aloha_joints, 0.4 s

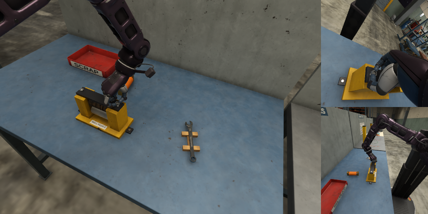R joints 17 118 -111 88 7 66 2, 9 -505 124, 0 -1 -100, 30 95 -1, 3, tips 15 27 90, 15 49 91, 5 37 57, -8 34 52, -18 33 47. Torso joints 741. Base. Camera -326 -208 573, 34 -60 -72, -84 -54 5
[0.293, 2.066, -1.933, 1.530, 0.118, 1.147, 0.040, 0.04, 0.015, 0.027, 0.090, 0.015, 0.049, 0.091, 0.005, 0.037, 0.057, -0.008, 0.034, 0.052, -0.018, 0.033, 0.047, 0.741, 0.000, 0.000, 0.000]

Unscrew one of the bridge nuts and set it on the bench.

[0.080, 2.098, -1.581, 1.702, -0.505, 1.009, -0.201, 0.00, 0.015, 0.033, 0.087, 0.016, 0.044, 0.088, 0.005, 0.037, 0.053, -0.008, 0.033, 0.048, -0.018, 0.034, 0.044, 0.741, 0.000, 0.000, -0.001]
